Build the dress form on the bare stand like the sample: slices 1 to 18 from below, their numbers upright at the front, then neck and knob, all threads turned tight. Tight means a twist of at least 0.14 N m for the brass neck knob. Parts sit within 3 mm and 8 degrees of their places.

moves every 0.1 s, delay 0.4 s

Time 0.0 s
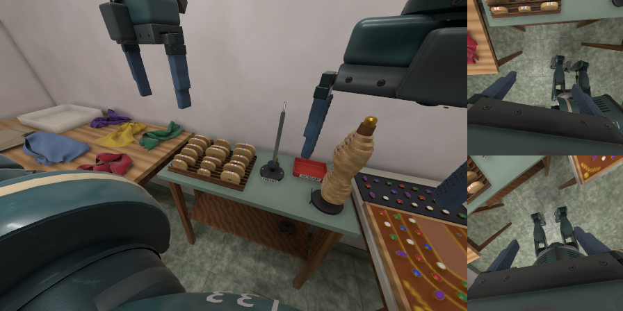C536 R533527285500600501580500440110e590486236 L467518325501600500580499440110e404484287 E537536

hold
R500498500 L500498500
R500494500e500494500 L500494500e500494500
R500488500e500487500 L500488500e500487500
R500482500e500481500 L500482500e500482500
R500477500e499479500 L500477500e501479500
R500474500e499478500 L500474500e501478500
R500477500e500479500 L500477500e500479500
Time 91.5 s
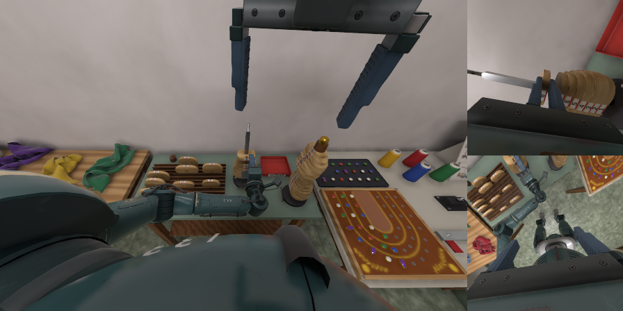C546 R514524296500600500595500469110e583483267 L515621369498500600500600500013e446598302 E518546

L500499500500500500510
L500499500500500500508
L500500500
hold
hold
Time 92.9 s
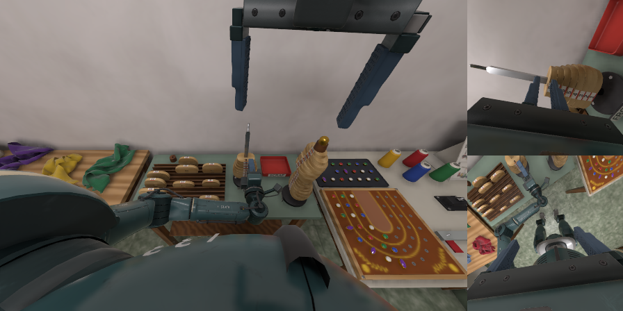C546 R514524296500600500595501469110e583483268 L512622361498510599500599490021e440600300 E518546

L459514499467500500500
L463513498467500500500
L470512498467500500500
L477511498466500500500
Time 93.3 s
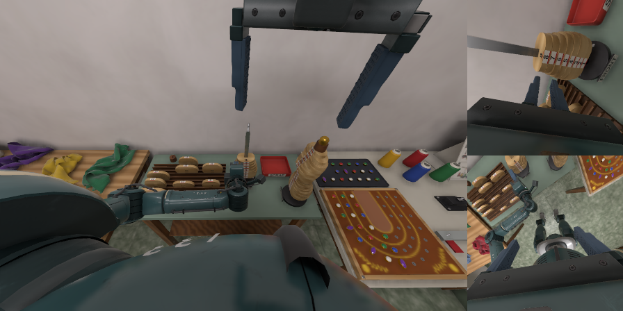C546 R514524296500600500595500469110e583483267 L497626361498547588501588453021e427596301 E518546

L482511497466500500500
L485509497468500500500
L489510496471500500500
L491513496475500499500
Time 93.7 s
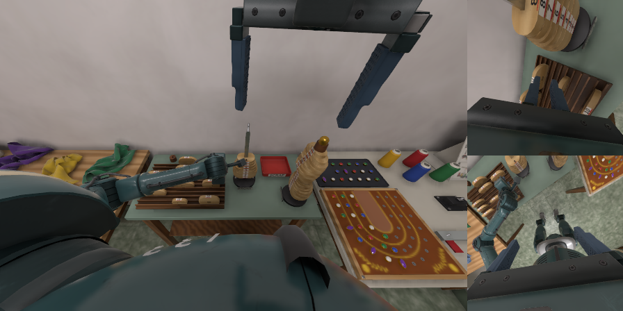C546 R514523296500600500595500469110e583483267 L481632360499587550501550413021e412586305 E518546

L494519497483500499500
L497525499492500500500
L499524499
L499515500
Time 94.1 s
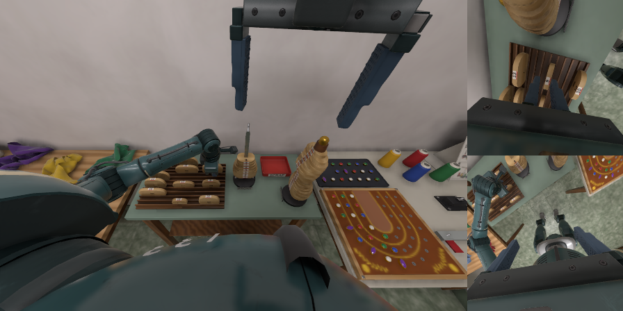C546 R514523296500600500595500469110e583483267 L476635359500599512501512401021e415584309 E518546

L500507500500500500500
hold
hold
L500500500
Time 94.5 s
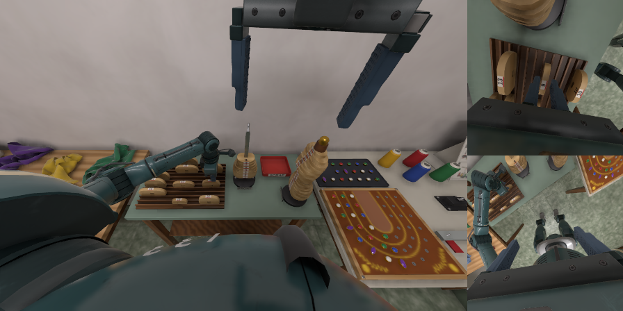C546 R514523296500600500595500469110e583483267 L475645358500600500501500400021e418585309 E518546

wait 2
L500509499
L501517499
L501517499
L500511500
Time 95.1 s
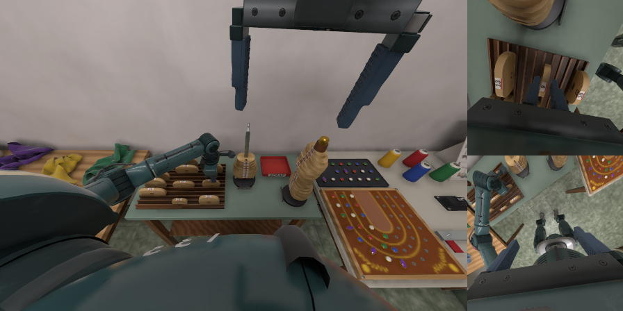C546 R514523296500600500595500469110e583483267 L475646358500600500501500400021e418586309 E518546

L500506499
hold
L500500500
hold
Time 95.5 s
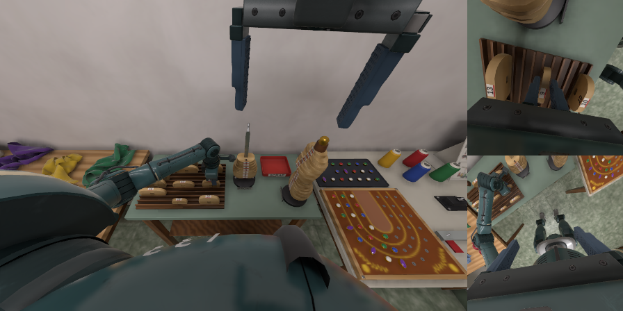C546 R514523296500600500595500469110e583483267 L475652358500600500501500400021e420587308 E518546

L500500501500500500487
hold
L500500500
hold
hold
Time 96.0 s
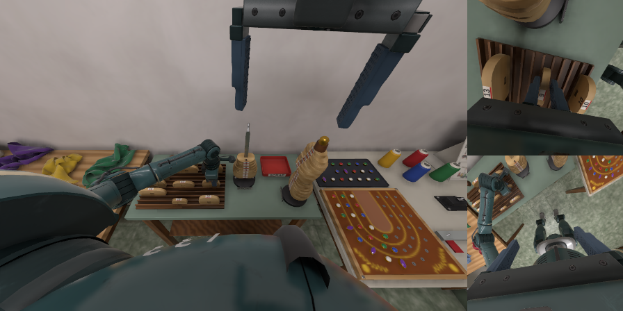C546 R514523296500600500595500469110e583483267 L475653358500600500501500400020e420588308 E518546

hold
L500500500500500500504
hold
L500497500
L500483500501500500500
L500466501503500500500
L500451502508500500500
L502441504514501499500
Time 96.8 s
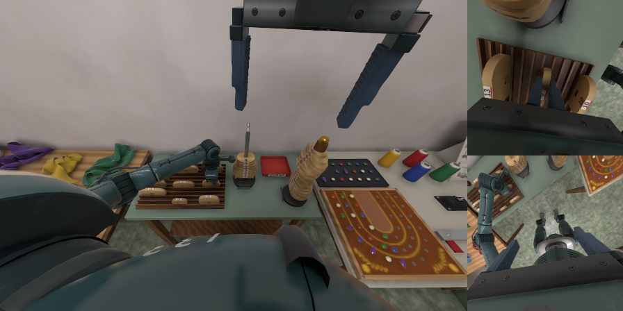C546 R514523296500600500595500469110e583483267 L475653358500600500501500400013e420588308 E518546

L505444506520502495500
L509450507525504490500
L512454507528506487500
L514452507530507487500
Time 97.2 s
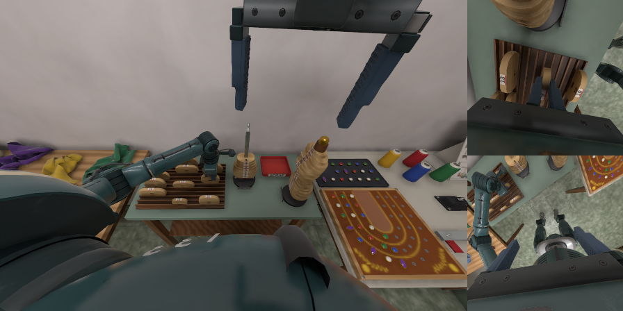C546 R514523296500600500595500469110e583483267 L475639358500600507501507400013e416584309 E518546

L514450507532504490500
L514447507534500494500
L511447507533495500500
L509447506532490504500
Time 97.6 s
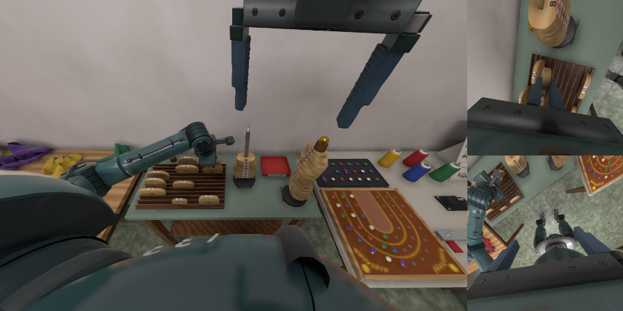C546 R514523296500600500595500469110e583483267 L479613362516587546499547412013e402579304 E518546

L508450506530487506500
L510456505528487507500e535509516
L522468504524490505500
L536480504519493503500
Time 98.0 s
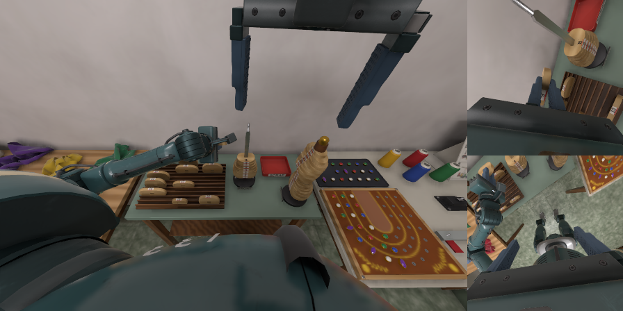C546 R514523296500600500595500469110e583483267 L485590365518553583503584445013e406581305 E518546

L544492504514497502500
L545498503511499501500
L541501502509500500500
L535502502507501500500e530501504
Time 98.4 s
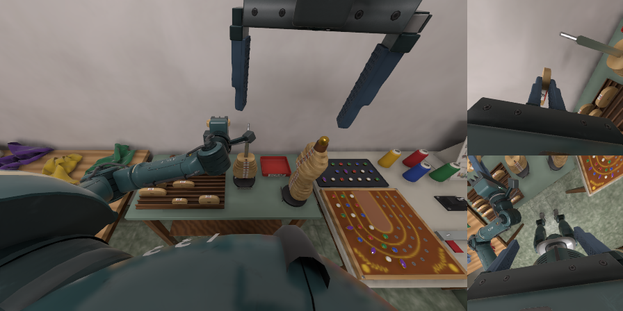C546 R514524296500600500595500469110e583483267 L490575366501522598501598478013e418585310 E518546

L522503502504501500500
L510505501
L503504500
hold
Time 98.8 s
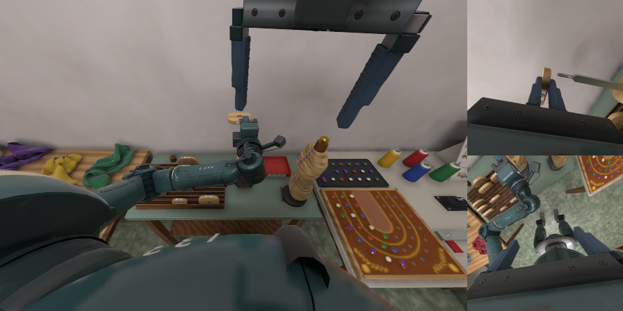C546 R514524296500600500595500469110e583483267 L511573368497503600500600497013e441588313 E518546

hold
hold
hold
L500501500
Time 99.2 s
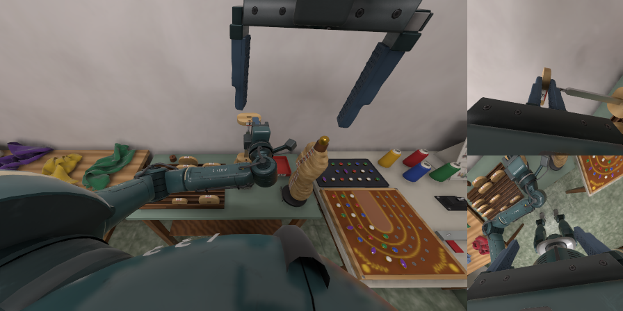C546 R514523296500600500595500469110e583483267 L516575368498500600500600500013e443588313 E518546

L500504500
L500508500
L500511500
L500516500
L500523500
L501533500
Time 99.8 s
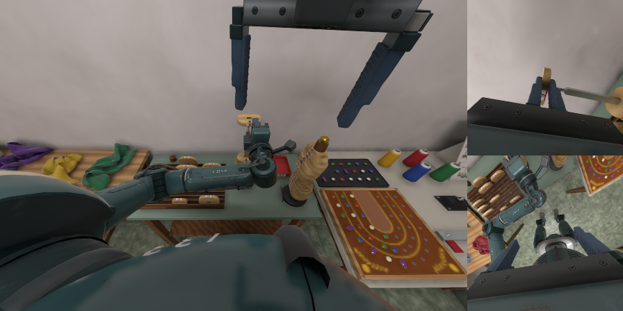C546 R514523296500600500595500469110e583483267 L516576368498500600500600500013e443589313 E518546

L501542500
L500546500e500509490
L501548500e502508490
L501546500e505508490
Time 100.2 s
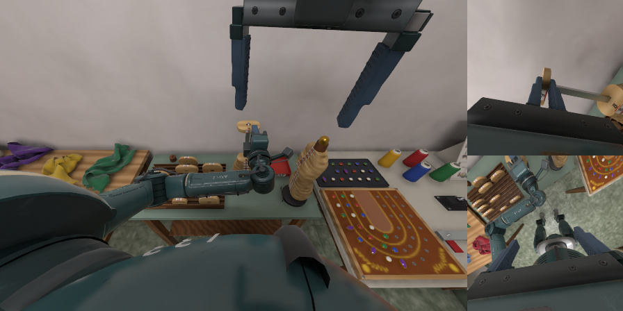C546 R514523296500600500595500469110e583483267 L516587368498500600500600500013e442592309 E518546

L501541499
L500530499
L500519500
L501508500
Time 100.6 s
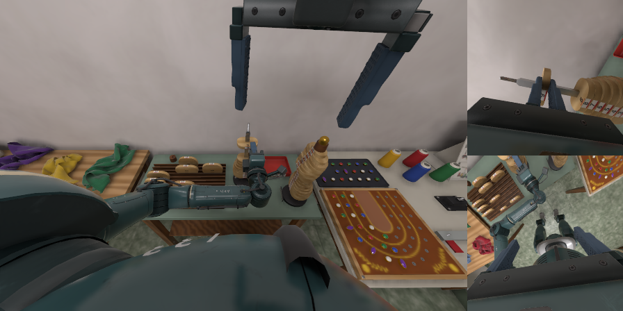C546 R514523296500600500595500469110e583483267 L516608369497500600500600500013e444596304 E518546

hold
hold
hold
hold
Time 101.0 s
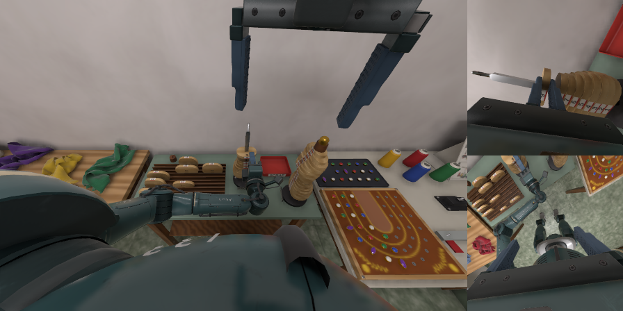C546 R514523296500600500595500469110e583483267 L516617368497500600500600500013e445598302 E518546

L500500500500501500510
L500500500500501500508
L500500500
hold
hold
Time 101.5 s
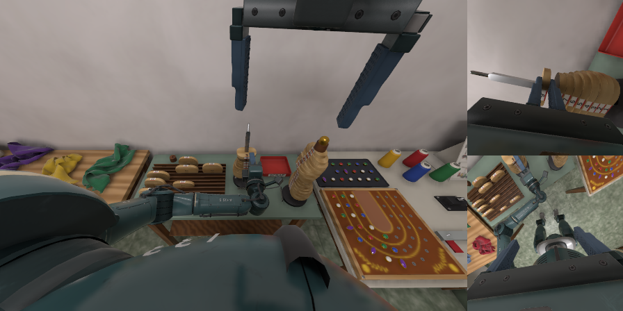C546 R514523296500600500595500469110e583483267 L516617368497500600500600500014e446598302 E518546

hold
L500499493
L499500480
L493502475496500500500
L482507481487500500500
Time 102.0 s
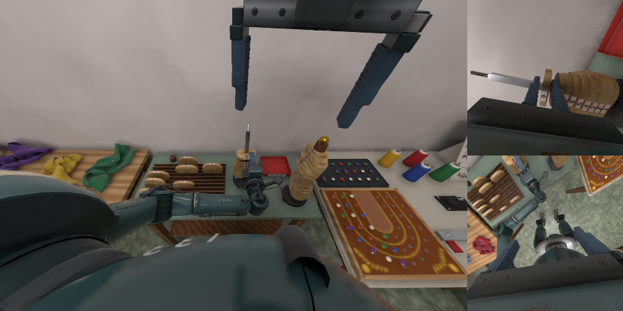C546 R514523296500600500595500469110e583483267 L516617368498501600500600499022e445598302 E518546

L471512491479499500500
L464515496474499500500e462493501
L460516497470500500500
L457517496468500500500
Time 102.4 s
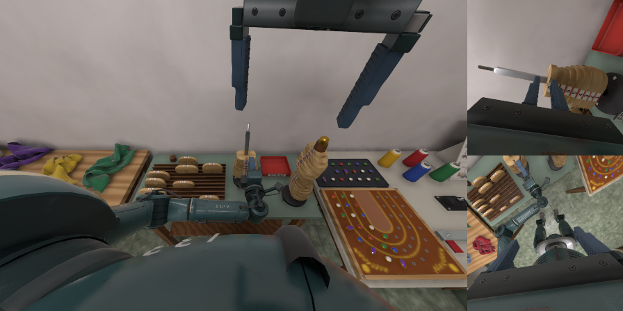C546 R514523296500600500595500469110e583483267 L514618361498506600500600494021e443600300 E518546

L458517494468500500500
L460516492468500500500
L465516487467500500500
L473514480466500500500
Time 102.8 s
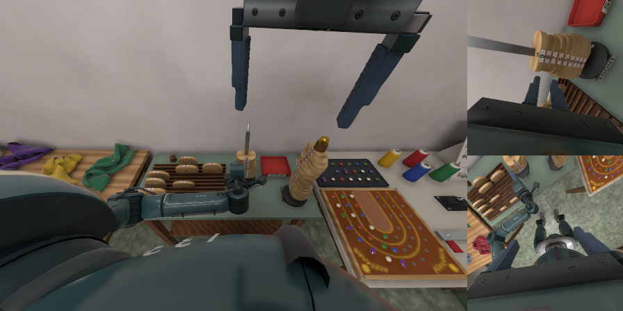C546 R514524296500600500595501469110e583483267 L497624358498546589500589454021e427597299 E518546

L482511474467500500500
L489509471468500500500
L492510471470500500500e500495505
L494512474474500499500e501498504
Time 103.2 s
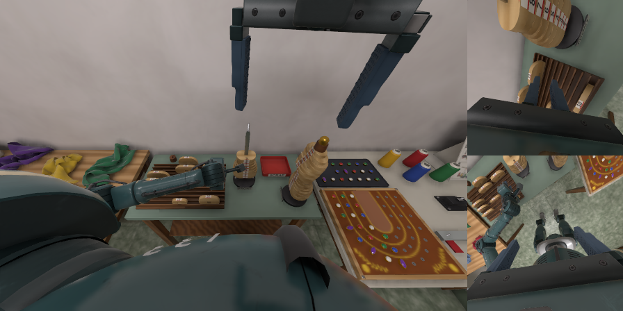C546 R514524296500600500595500469110e583483267 L481631353499582557501557418021e411590299 E518546

L496517480481500500500
L498524489490500500500
L499524496496500500500
L500516499
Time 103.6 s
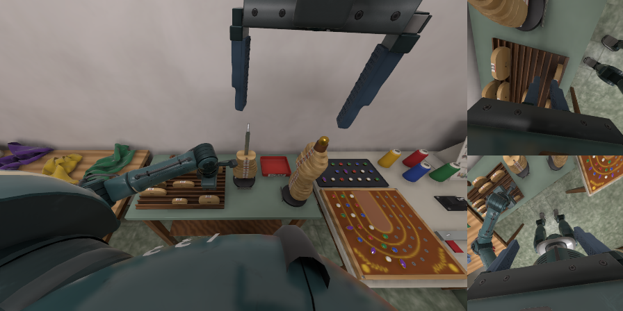C546 R514523296500600500595500469110e583483267 L476635340500600509501509400021e409587302 E518546

L500507499
hold
hold
L500500501
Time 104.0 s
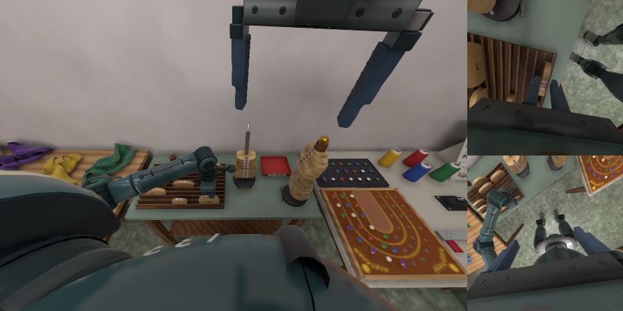C546 R514523296500600500595500469110e583482267 L475644337500600500501500400021e410589300 E518546

hold
hold
hold
L500509500
L500517499
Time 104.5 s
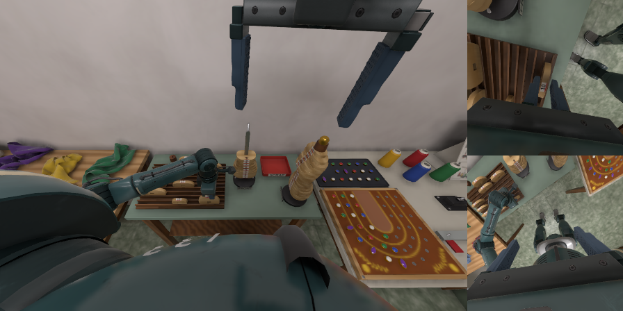C546 R514523296500600500595500469110e583482267 L475645337500600500501500400021e410589300 E518546

L500517499
L501511500
L501506500
L500502500
hold
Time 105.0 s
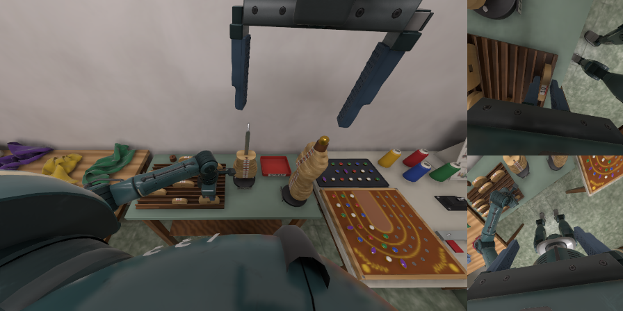C546 R514523296500600500595500469110e583482267 L475649337500600500501500400021e411590299 E518546

hold
L500500500500500500487
hold
hold
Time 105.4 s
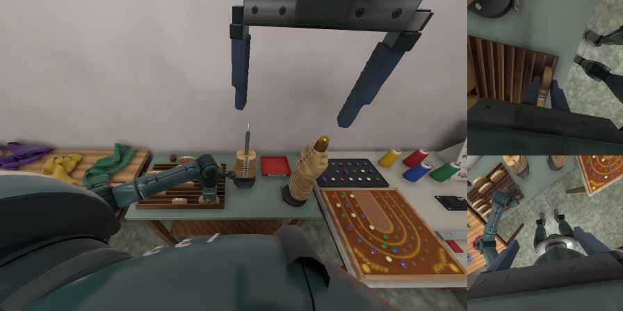C546 R514523296500600500595500469110e583482267 L475652337500600500501500400021e411591299 E518546

hold
hold
L500500500500500500495
hold
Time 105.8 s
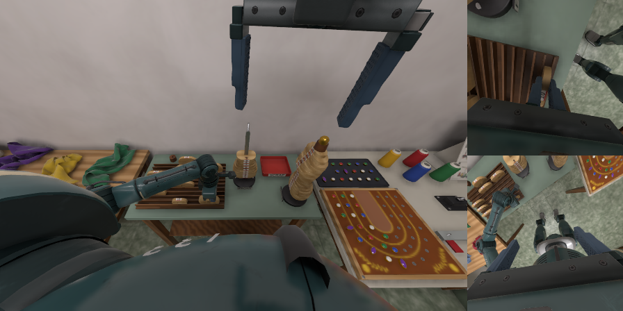C546 R514523296500600500595500469110e583482267 L475652337500600500501500400013e411591299 E518546

hold
L500497500
L500483500501500500500
L500466501504500500500
L500451503509500499500
L501441506514500498500
L505444512520502495500
L510450519525505491500
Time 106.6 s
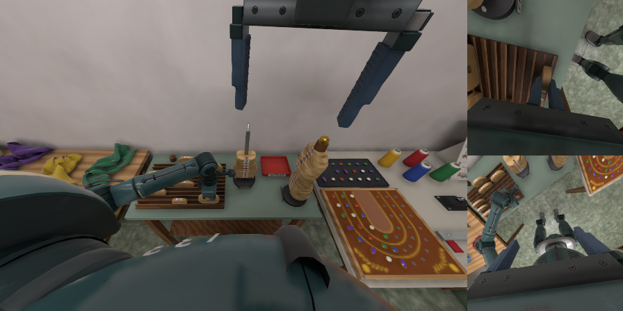C546 R514523296500600500595500469110e583482267 L475644337500600503501503400013e409589300 E518546

L513454522528506487500
L514454524530506487500
L513451526532504490500
L512448527534500494500
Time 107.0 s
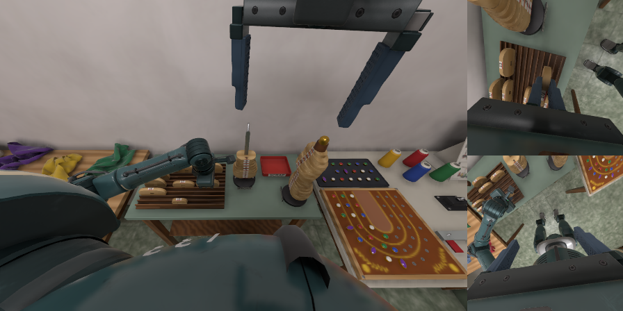C546 R514523296500600500595500469110e583483267 L477622341506596527499527404013e405584301 E518546

L511448526534495500500
L509448525532490504500
L507451523530487506500
L509457519527486507500
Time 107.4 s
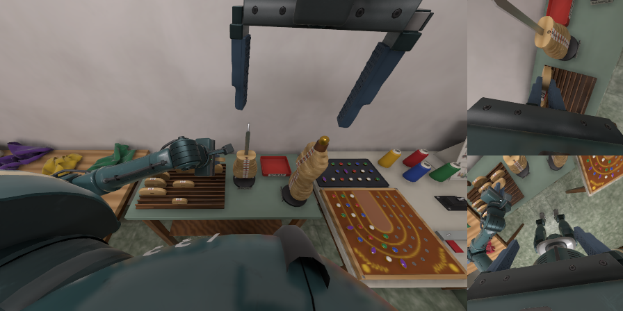C546 R514523296500600500595500469110e583483267 L483598353523567571501573431013e399580300 E518546

L523469514523489505500
L537481511519493503500
L544491507515497502500
L544498504511500501500
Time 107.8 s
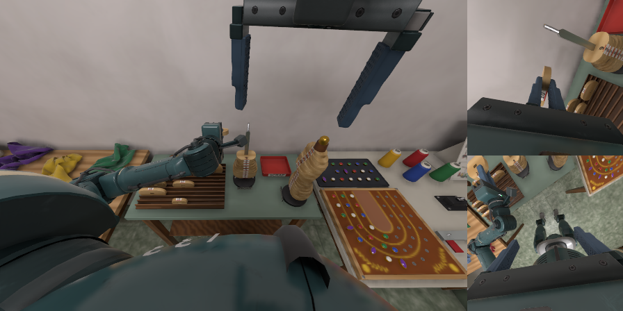C546 R514523296500600500595500469110e583482267 L486580362507534594503594466013e409584305 E518546

L541502502508501500500e536502504
L535502502507501500500e530500503
L522504502e519500501
L511505501502500500500
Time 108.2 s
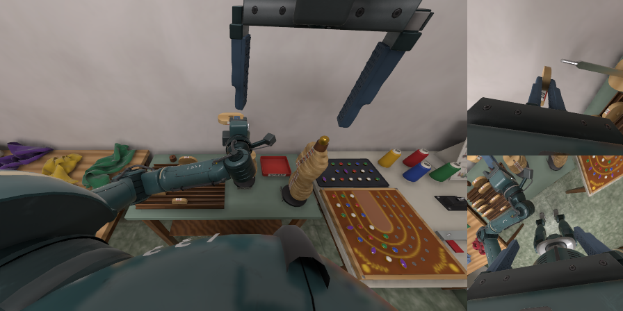C546 R514523296500600500595500469110e583482267 L502573367497509600500600491013e430588311 E518546

hold
hold
L500500500
hold
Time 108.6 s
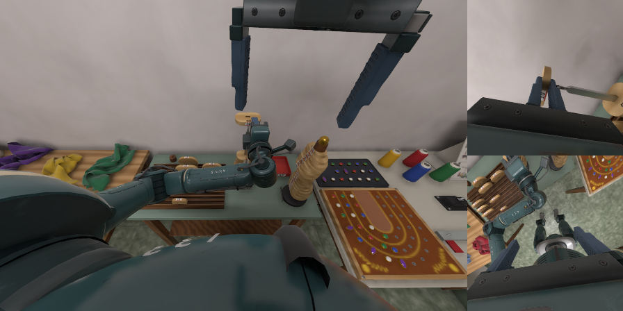C546 R514523296500600500595500469110e583483267 L515574368497500600500600500013e444590312 E518546

hold
L500502500
L501505500
L501508500
L500510500
L500514500
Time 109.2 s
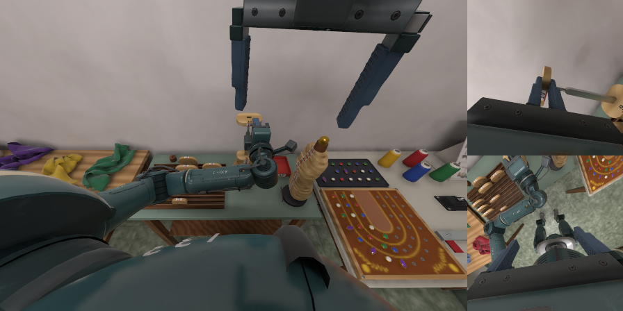C546 R514523296500600500595500469110e583483267 L516575368497500600500600500013e444590312 E518546

L500520500
L500530499
L500538499
L500544500e499508491
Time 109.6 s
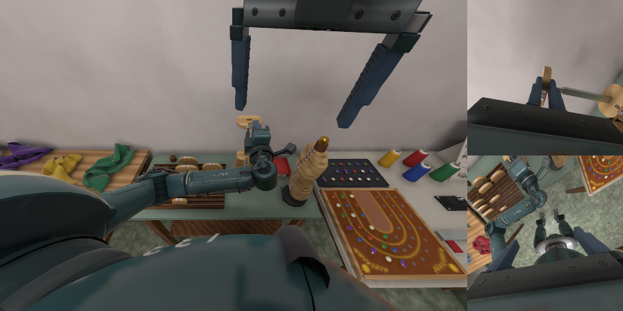C546 R514523296500600500595500469110e583483267 L516579368497500600500600500013e443591310 E518546

L501546500
L501543500499501500500
L501537499
L501527499
